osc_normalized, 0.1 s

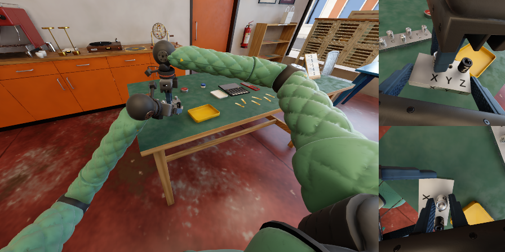R 704 -109 981, 0 0 -100, 94 -33 0, 25. L 674 -101 962, 66 -53 -53, -63 -78 0, 100. Camera 144 -28 1301, 72 -23 -65, -31 -95 0

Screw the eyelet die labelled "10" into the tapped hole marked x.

[-0.001, -0.001, -0.006, -0.006, 0.002, 0.294, 0.55, 0.000, 0.000, 0.000, 0.000, 0.000, 0.000, -0.63]
